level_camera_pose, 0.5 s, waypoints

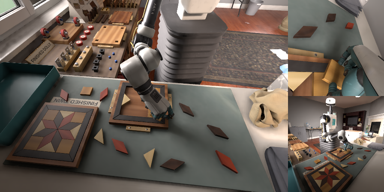R 63 485 302, -1 100 -1, 83 0 -56, 28, tips 16 18 107, 16 77 108, 6 45 63, -10 43 56, -22 41 51. Base. Camera 538, 1 77 64, 100 -1 0
R516621326499600499583500444028t500500500i500500500m500500500r500500500l500500500 B500500500

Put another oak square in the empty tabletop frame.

R492621355500600500598500480012t500513496i502486496l501499501
